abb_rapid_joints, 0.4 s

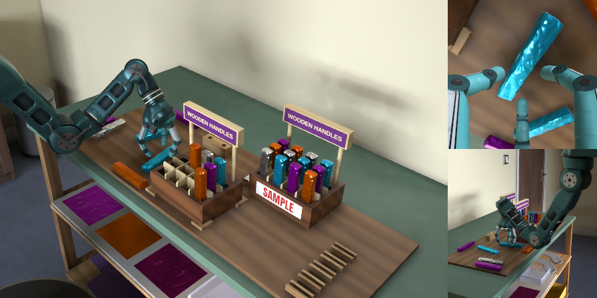R joints 13 23 105 -37 -105 -131, 481 -161 45, 1 -1 -100, -19 98 -1, 56, tips 0 -36 153, 32 19 153, -31 18 152. Torso joints 607. Base. Camera -261 -1127 834, 61 58 -55, 70 -71 2
MoveAbsJ [13.2,23.3,104.7,-37.4,-104.5,-131.3], vmax, fine, tool0;
g_MoveTo 55.8;
Set_thumb [0.0,-36.0,152.7];
Set_index [32.1,18.5,153.2];
Set_middle [-30.8,17.8,152.1];
Set_torso [607.2];
Set_base [0.0,0.0,0.0];

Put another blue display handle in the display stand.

MoveAbsJ [10.4,37.6,83.6,-40.6,-108.9,-146.2], vmax, fine, tool0;
g_MoveTo 55.2;
Set_thumb [0.0,-35.9,152.7];
Set_index [31.1,17.5,152.2];
Set_middle [-31.1,17.6,152.0];
